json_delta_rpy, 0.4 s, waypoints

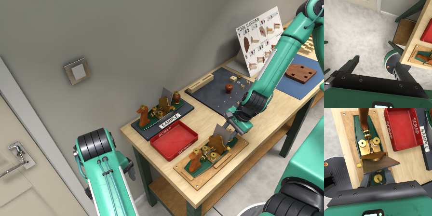R 424 18 82, 30 32 -90, 95 -16 26, 35. L 462 529 260, 0 0 -100, 0 -100 0, 110. Base. Camera 90 627 894, 56 -46 -69, -69 -72 -9

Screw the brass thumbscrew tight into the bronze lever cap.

{"right": {"position": {"x": 1.4, "y": -0.1, "z": -0.7}, "rotation": {"roll": 1.5, "pitch": -27.7, "yaw": -11.8}}, "left": {"position": {"x": 1.1, "y": -1.3, "z": 0.2}, "rotation": {"roll": 0.1, "pitch": -0.1, "yaw": 0.0}}, "base": {"forward": -0.1, "left": -0.1, "turn_left": 0.0}}
